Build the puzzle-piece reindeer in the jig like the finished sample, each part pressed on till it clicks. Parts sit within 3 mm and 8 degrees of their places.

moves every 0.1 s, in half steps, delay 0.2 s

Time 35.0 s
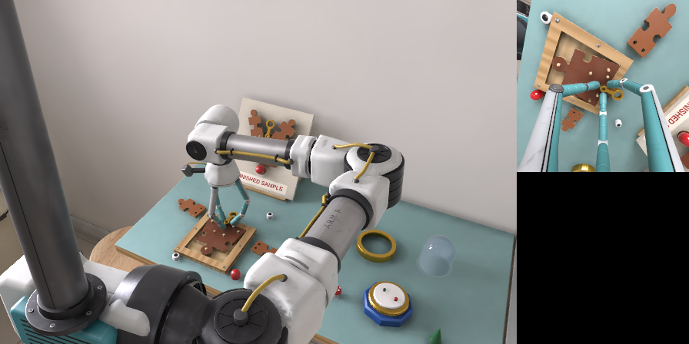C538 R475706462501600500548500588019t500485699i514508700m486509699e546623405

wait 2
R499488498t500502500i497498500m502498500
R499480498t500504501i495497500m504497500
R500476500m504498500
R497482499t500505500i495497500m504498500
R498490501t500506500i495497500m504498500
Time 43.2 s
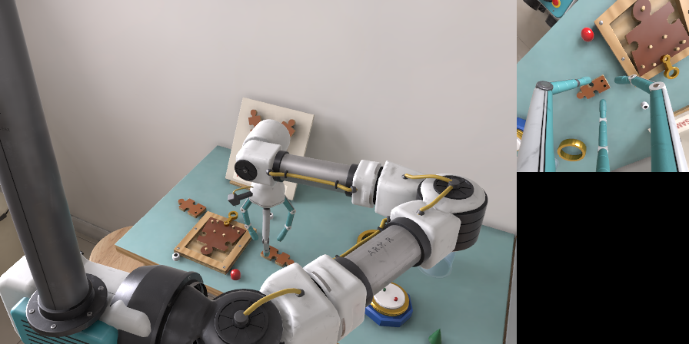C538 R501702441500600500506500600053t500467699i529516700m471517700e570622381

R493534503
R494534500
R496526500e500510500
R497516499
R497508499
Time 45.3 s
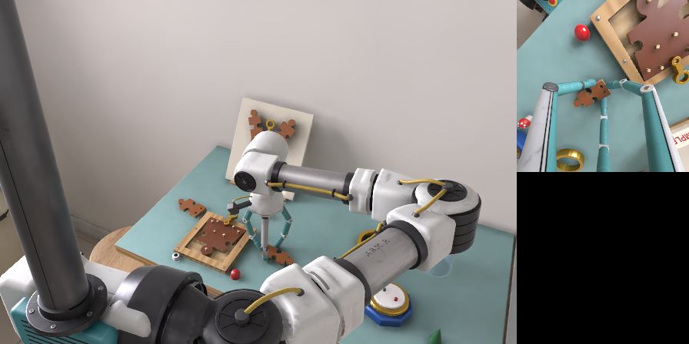C538 R500709441500600500507500600028t500477699i511507697m479516699e569625382

R476448514500462500500t500508498m509489497
R467452520500444500500
R458456525500428500500
R452462530500414500500e464482540
R445468535502404499500e458484545
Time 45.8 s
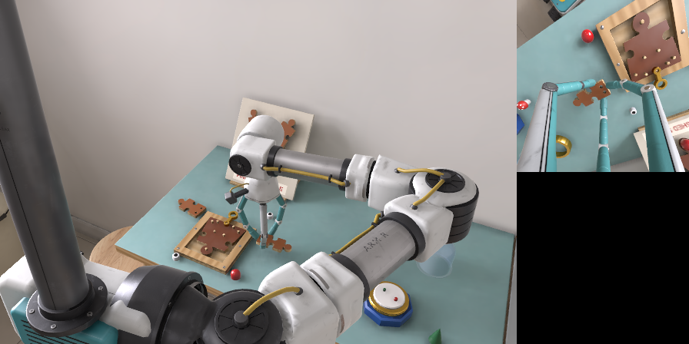C538 R496699444499600500481500598029t500477699i511507697m478515699e565620386

R441476537502398499500e454488547
R440484537502396499500t500509498i496499499m510487496e455496544
R440490537500394500500t500511498i494498499m511486496e450500546
R440496537500392500500t500512497i493497498m513485495e451506544
R440502537500392500500i494497498m513486495e450510542
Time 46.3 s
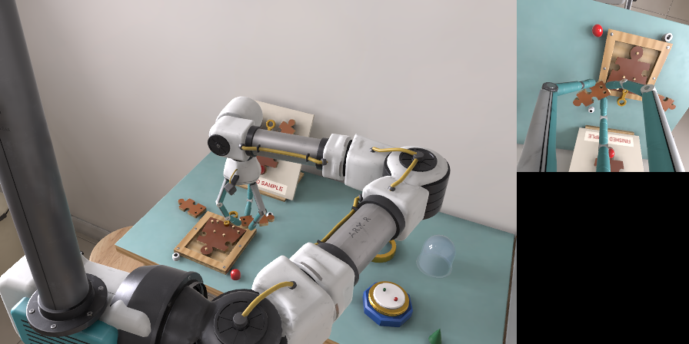C538 R485694452500600500420500561029t500477699i511507697m478514699e555617397

R440510537502394499500i495497498e449514540
R443518536502400499500e450518537
R448526532502410499500e456520531
R458530525500428500500
R470530516500448500500
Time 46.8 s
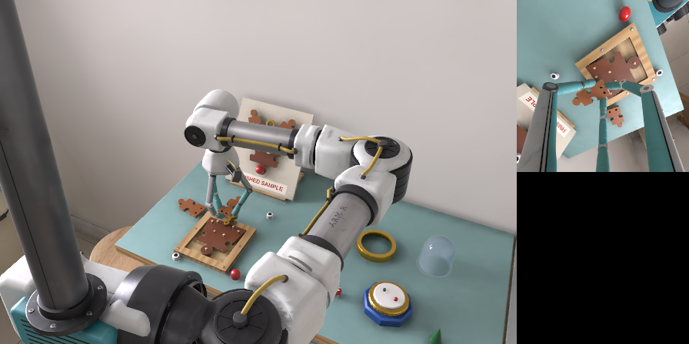C538 R473695460500600500400500493028t500477699i510507697m477514700e546619404

R482526509500468500500t500510497i498498499m511487496
R491522504503484501500t500508498i501500500m509489497
R496514501503494501500
R497506499t500509498i499500500m510489497
hold
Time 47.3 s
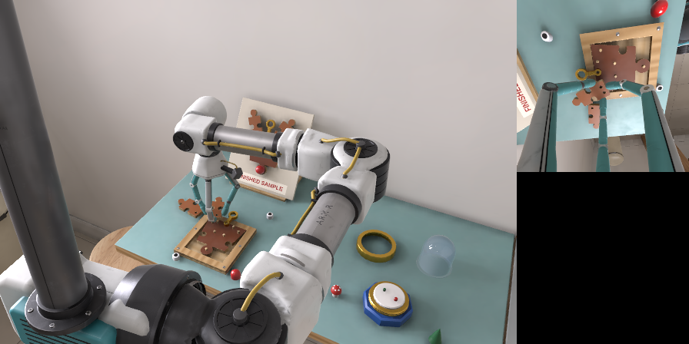C538 R467702464500600500410500456029t500477699i511507697m477514700e540624408

hold
Rt500510498i498498500m511488496
Ri498498499
Rm512487496
Rt500510497
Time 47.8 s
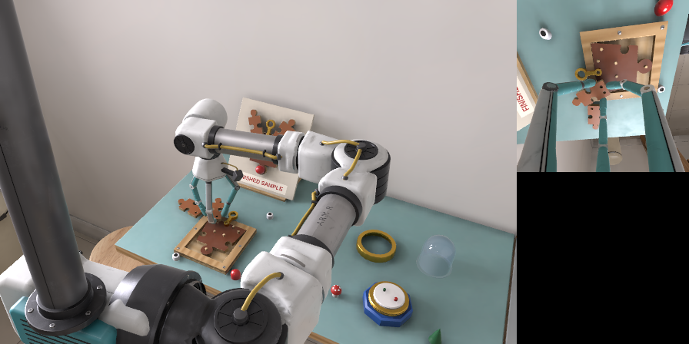C538 R467703464499600500410500456029t500477699i511507698m477514700e540624408

Ri498498499
hold
R497498497499496498500
R499500496499494498500
R499500496499494498500
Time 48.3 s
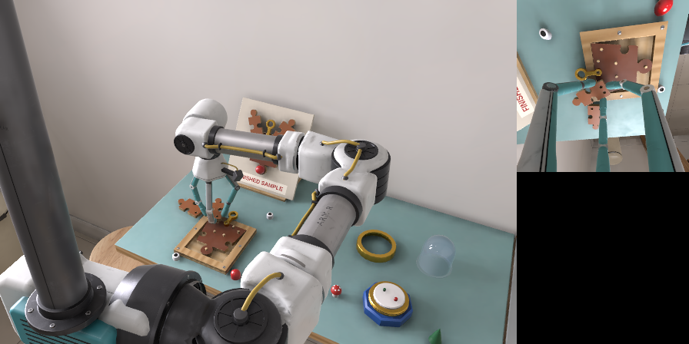C538 R467703464499600500410500456029t500477699i511507697m477514700e540624408

R499502496
R497506499
R497508499
R497508499
R497508499
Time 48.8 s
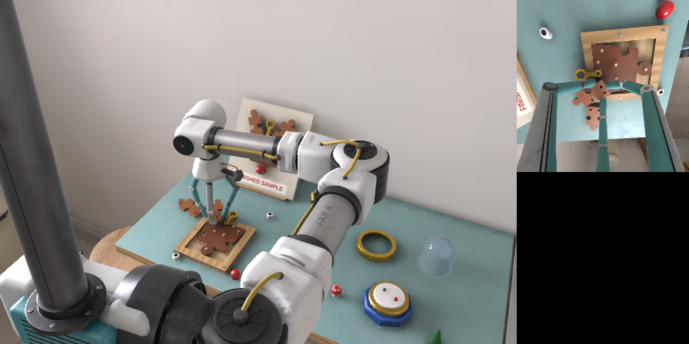C538 R468704464500600500412500453029t500477699i511507697m477514700e540624408

hold
hold
hold
Ri499499500
hold
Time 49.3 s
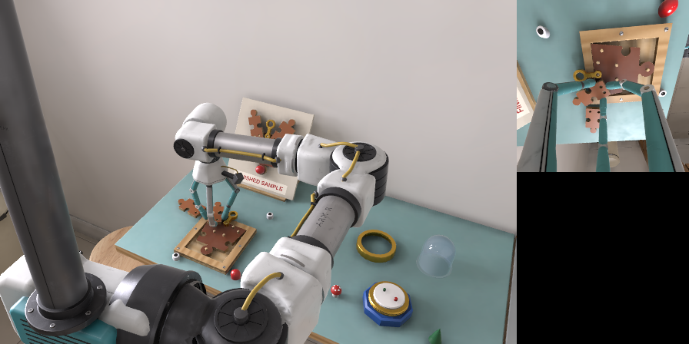C538 R468706464500600500412500453029t500477699i511507697m477514700e540625408

Rt500495500i504502500m495503500
Ri503502499
Rm495503500
Rt500495500i502501500m497502500
Rt500497500i501500501m499500500
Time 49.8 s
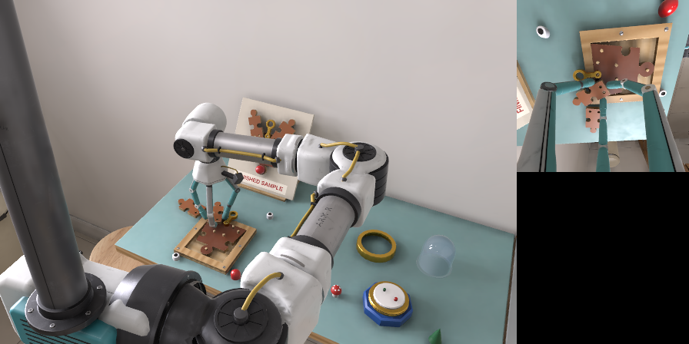C538 R467705464500600500412500453037t500472699i514508697m473516700e540625408

Ri500499501
Ri499499501
Ri499500501
Ri500500501
Ri501501501
Rm499500500
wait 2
R497490499
R497484499
R497480499
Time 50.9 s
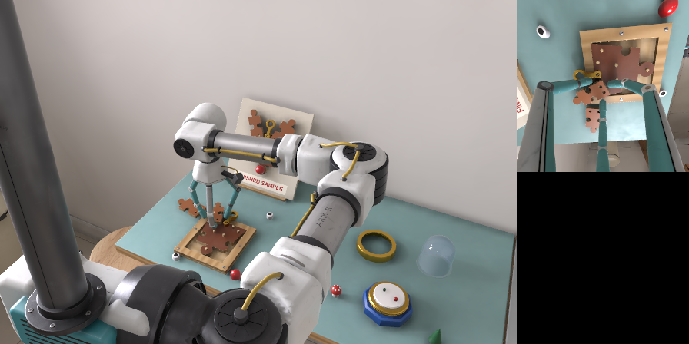C538 R468705464500600500412500453042t500469699i515509699m471517700e540625408

R499484498
hold
R497494499
hold
hold
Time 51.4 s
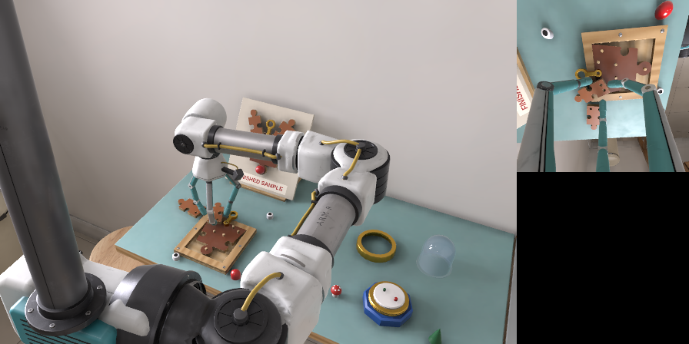C538 R468703464500600500412500453042t500469699i515509699m471517700e540624408

hold
Rt500502501i499499501m503498500
Rt500504501i497498501m505497500
Rt500505500i496498500
Rt500506500i495497500m505497500
Rt500506500i495497500m505497500
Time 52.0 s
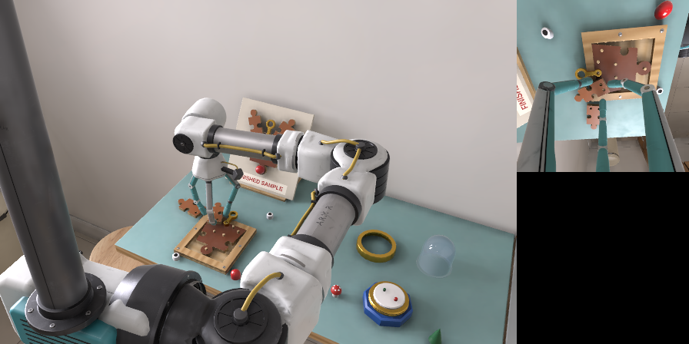C538 R468702464500600500412500453036t500472700i513508700m474515700e540624408

Rt500506500i496497500m505497500
Rt500506500i495497500m505497500
Rt500506500i495497500m505497500
Rt500506500i495497500m505497500
Rt500506500m505497500
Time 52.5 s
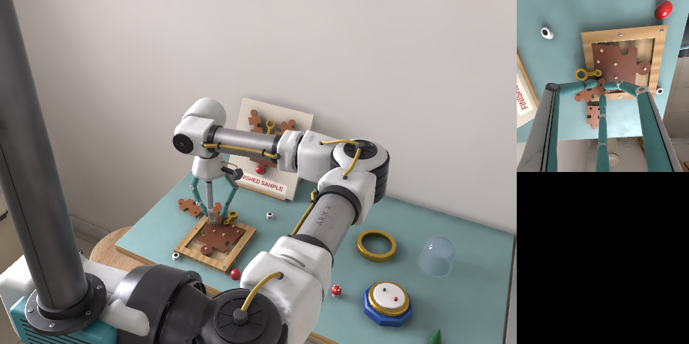C538 R468702464500600500412500453018t500482700i506503700m482510700e540624408

Rt500506500m505497500
Rt500506500m505497500
Rt500506500m505497500
Rt500507500m505497500
Rt500506499m505497499
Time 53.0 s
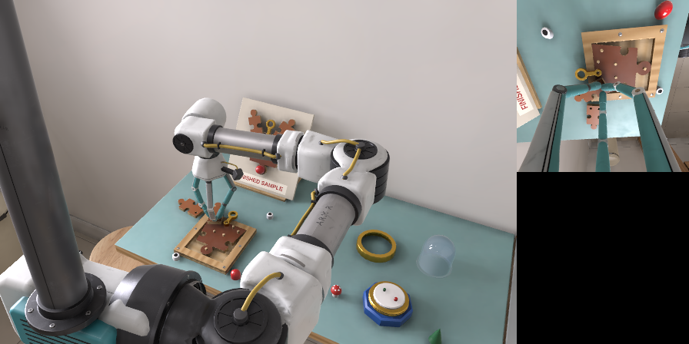C538 R468702464500600500412500453004t500490700i502501700m489506700e540624408

R496500501m506497499
R493506505t500504498i497497498m503499499
R493514505t500507497i493495496m506497497
R494522502
R497528499t500508497i491493496m508496496
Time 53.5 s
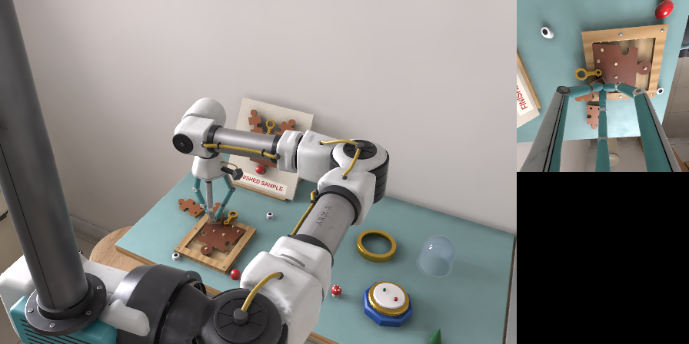C538 R467703464500600500412500453000t500495700i503504700m493504700e539624409

R497534499t500509497i489492496m509495496
R497536499
R496538500t500510497i488491496m511494496
Rt500511497i487490495m512493496
R496536500t500512496i485489494m513492495
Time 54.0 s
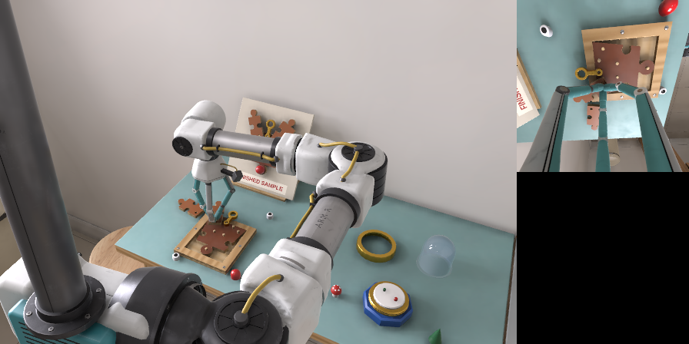C538 R467704465500600501412501453000t500496699i503504699m494504699e539625409

R496524500
R496512500
R496506500e506496498
R495502498
Rt500508498i490492497m508495497
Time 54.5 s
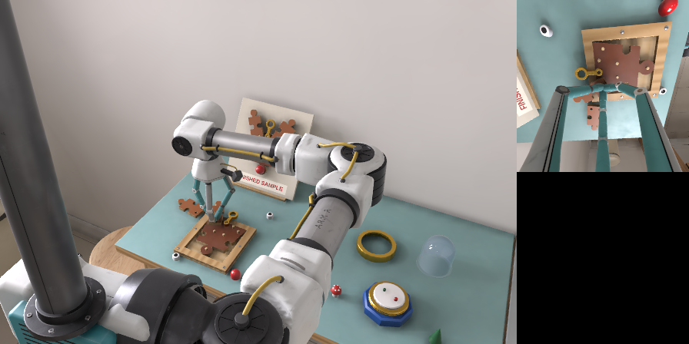C538 R467704465501600500412501453000t500496699i503504699m494503699e538625409

Rt500509497i489492496m509495496
Rt500511497i488492495m511494496
Rt500512496i486491494m512494495
Rt500513495i485490493m514493494
R497502499t500512496i486490494m513493495
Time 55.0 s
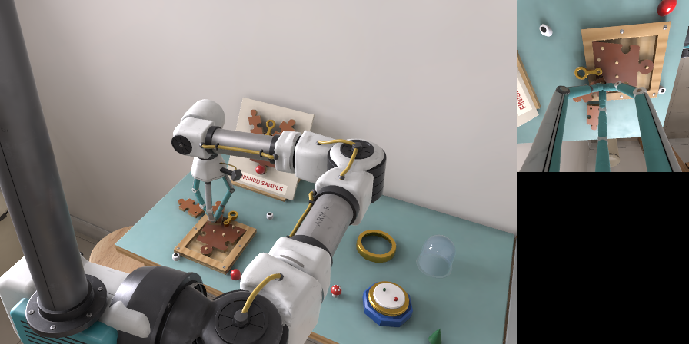C538 R467704465501600500412500453000t500495700i503503699m494503699e539624409

R497490499t500501498i496496497m504499497
R496476500500496500500t500482500i515507500m487508500
R486458508500484500500t500469500i528514500m475515500
R474446515503470501500t500472501i527515501m475515502
R458450530504448500500t500485500
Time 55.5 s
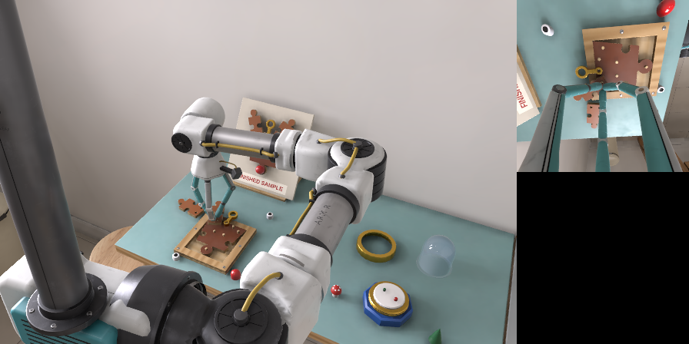C538 R467702465500600500412500452014t500485699i510506699m488507698e539623409

R443460540505428502500m495503500
R431478549507412501500e440492527
R427494553508406503500
R431512549508412503500
R442528543505424502500
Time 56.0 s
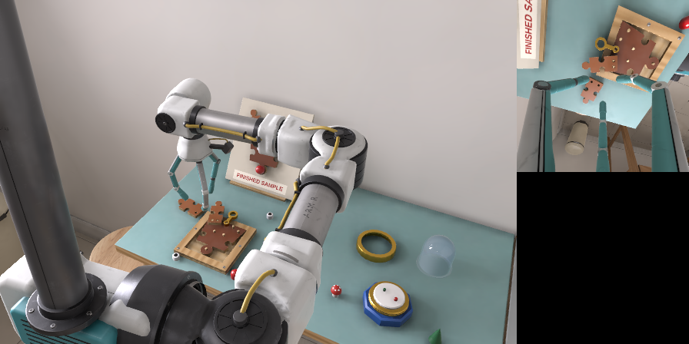C538 R456693473498600503443501418061t500463700i532518700m468519699e531620413

R459536532503446503500
R473536519503466501500
R486528508503482501500
R494520500
R497510499
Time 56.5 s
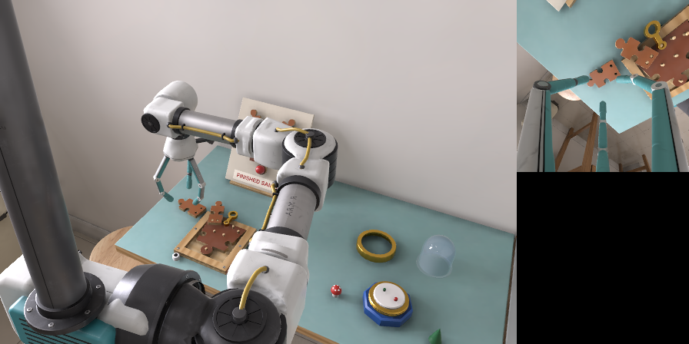C538 R446700481495600504486503401061t500463700i532518700m468519699e519624417

hold
hold
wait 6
R497506499
R497512499
R497522499
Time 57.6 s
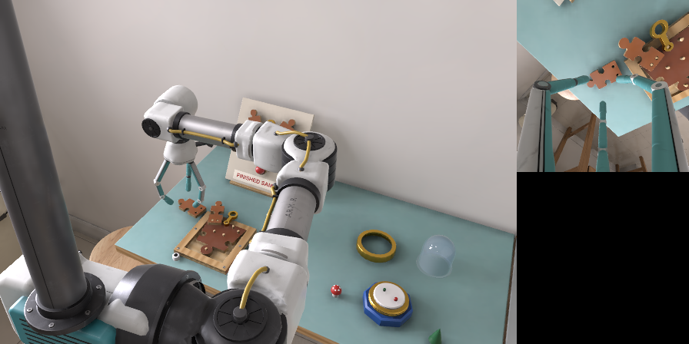C538 R446702481495600504488504401061t500463700i532518700m468519699e519626417

R497524499
R497522499
R497516499
R497510499
R496506500
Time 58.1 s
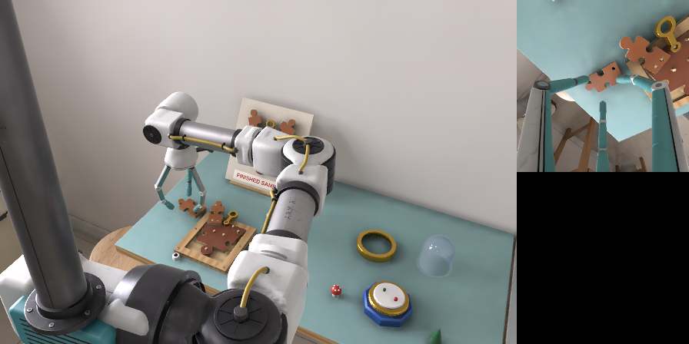C538 R446707481495600504488504401061t500463700i532518700m468519699e519629417

R493504503
R487502505i501500500
R480502510
R473502513
R468502517i498499501
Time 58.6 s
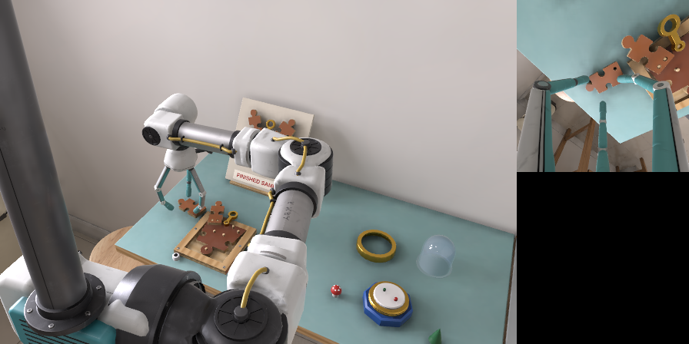C538 R445707482495600504488503401063t500463700i535520699m468519699e517629418

R468502517i496499501e466500507
R472502516e469498508
R477502512501500502500i494497500
R486500508i494497500
R493494503i494497500
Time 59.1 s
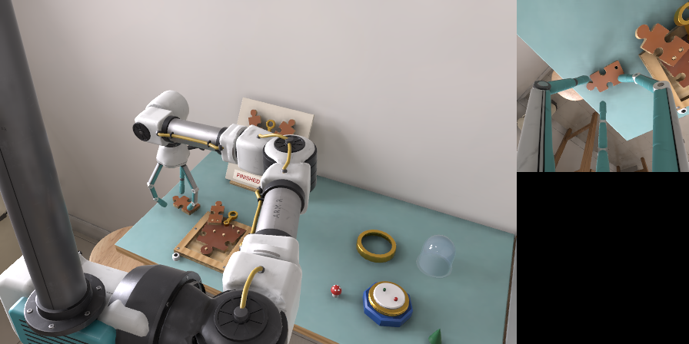C538 R440707486495600504488503401064t500463700i536520700m468519699e511629420

R501486497500500500500i495498500
R510480494499500498500i498499500
R523476488497500497500i502501500
R533478487496500495500
R537482485495500493500
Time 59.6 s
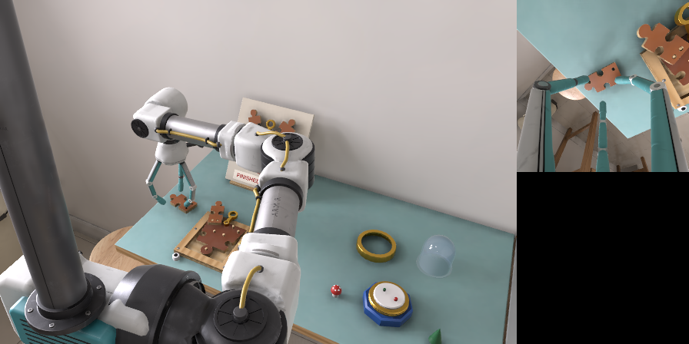C538 R440705486496600503488503401060t500463700i529517700m468519699e510628420

R533488487495500493500
R522494489
R514496492499500496500i501500500
hold
R501498497499500498500
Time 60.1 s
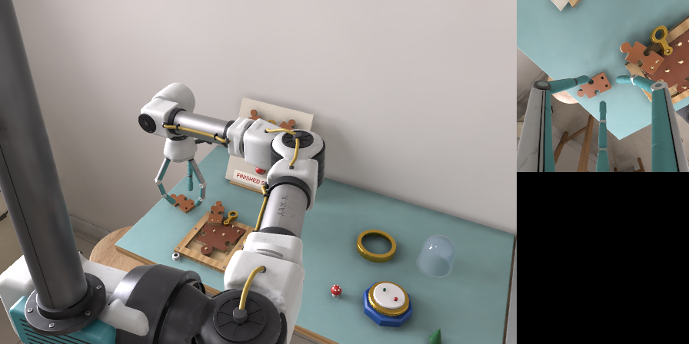C538 R447703483499600500488500401061t500463700i532518700m468519699e514626419

hold
hold
hold
R499512496500502500500
R499524496500506500500
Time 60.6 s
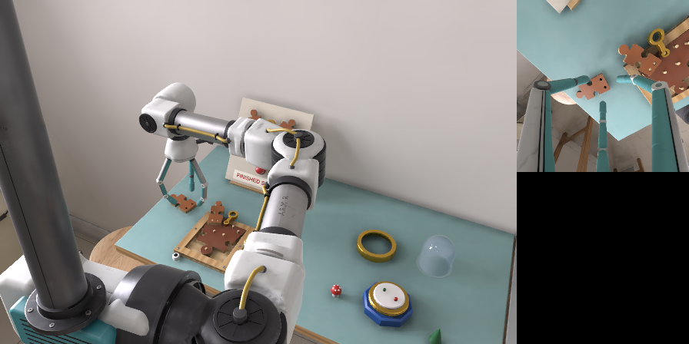C538 R448702483500600500488500401062t500463700i532518700m468519699e515625419

R499534496
R499532498500506500500
R499526498
R499518498e493506503
hold
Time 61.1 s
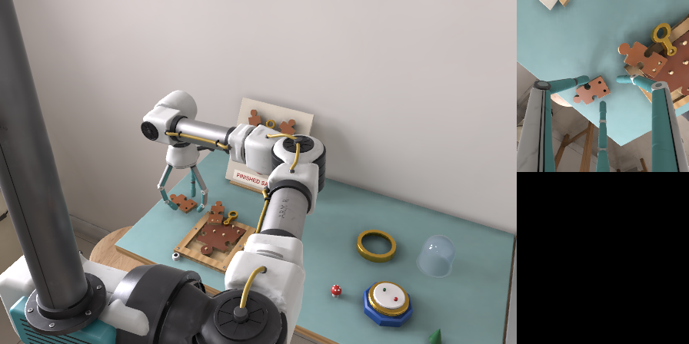C538 R448709482500600500484500401062t500463700i532518700m468519699e515629419

R497502499
hold
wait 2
Rt500506500i495497500m505497500
Rt500511500i490494500m510495500
Rt500512500i489494500m510494500
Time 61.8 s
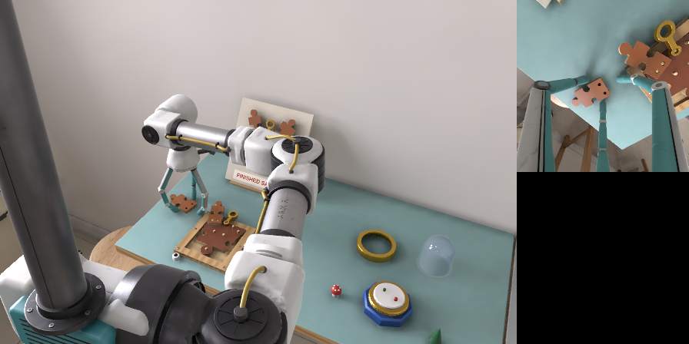C538 R448710482500600500484500401061t500463700i532518700m468519699e514629419

Ri489494500m505497500
Rt500499500i489494500m499499500
Rt500498499i489494500
Rt500505499i499499499m504496499
Rt500511498i497498498m509494498
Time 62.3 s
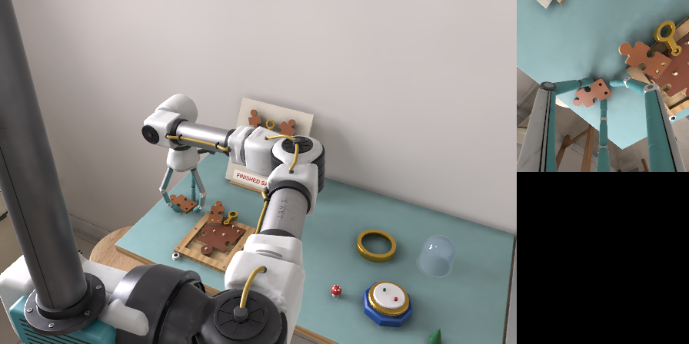C538 R448710483500600500484500401040t500470700i516509700m473517700e515629419

Rt500515497i493496496m514491496
Ri491495496m516489495
R497494499m516487495
R499486498t500510498i495497498m512488497
R501472497501504497500t500508498i497499499m509489497
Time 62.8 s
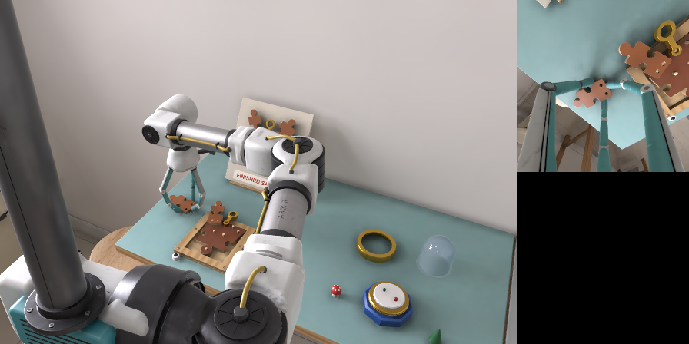C538 R448710482499600500484500401035t500473699i512507698m475518699e515629419

R506458493499510498500
R512450487500524500500m510488497
R523446478500538500500i496499499
R536450471500556500500
R545454462500572500500e557472481
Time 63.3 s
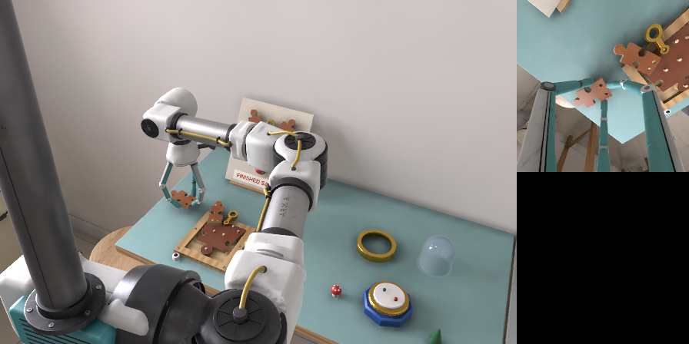C538 R450703481500600500475500403036t500473699i512507698m474518700e518625418

R554464457499586498500e564476476
R559470453500596500500e570476472
R561480449498602501500t500510498i494498498m513487496e575486466
R565488448498606501500t500511497i493497497m514487495e572490464
R564496446497606499500t500512497i492497497e570496461
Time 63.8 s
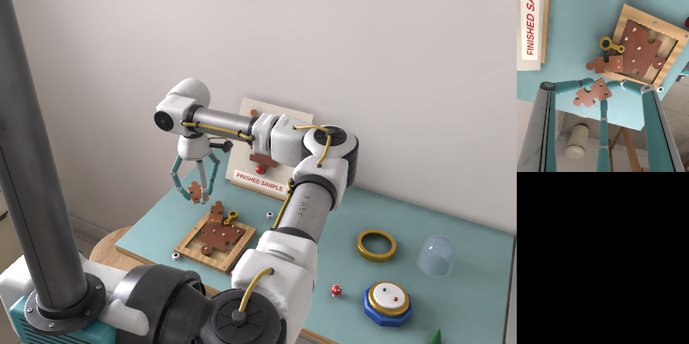C538 R459695474500600500431500428036t500473699i512507698m474518700e529620414

R564506446497606499500e570500459
R560516450500600500500i493497498m514486496e565506459
R555526454500592500500e558512462
R543530463500574500500e544516469
R530532473497552499500
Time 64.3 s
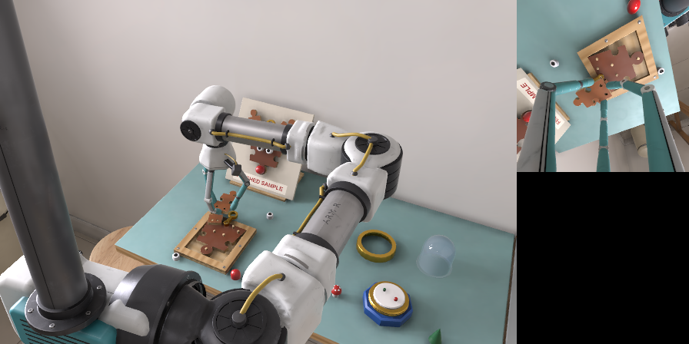C538 R474695463500600500400500498035t500473699i511507697m474518699e545619405

R517530484497532499500t500510498i496498499m512487496
R508524493t500508498i498500499m510489497
R501514497500506500500
hold
Rt500509498i496499499m512488496
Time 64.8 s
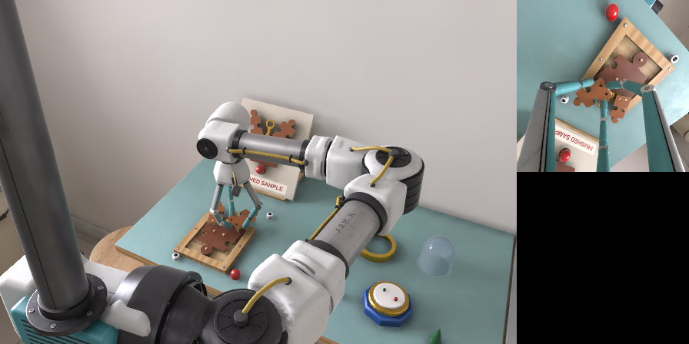C538 R481702457500600499407500536036t500473699i512508697m474518700e552622400

Rt500510498i495498499m514487496
Rt500511497i493497498m514486495
Rt500512497
hold
Rt500510498i496498499m512487496
Rt500508498i499500500m510489497
hold
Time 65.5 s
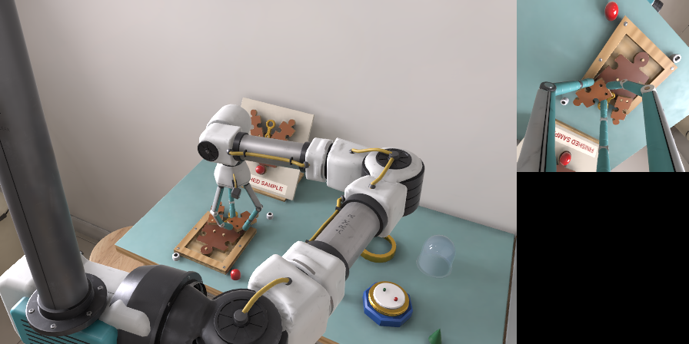C538 R481703457500600499407500536035t500473699i511508697m474518700e552622400

hold
R500500496502500499500i498499499m511488496
R501500493502498499500t500509498i496498499m513487496
R501502493t500511498i494497498m514487496
R500502496t500512497i493497497m515486495
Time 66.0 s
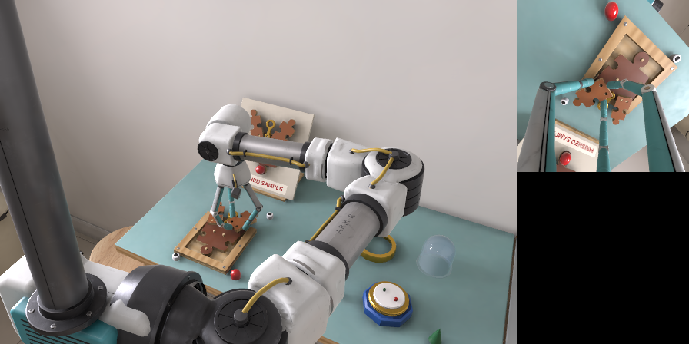C538 R481703457500600500407500536036t500473699i512508698m474518700e552622400

R499506498i494497498
R498508501
R497508499t500508498i499500500m510489497
R497508499
hold
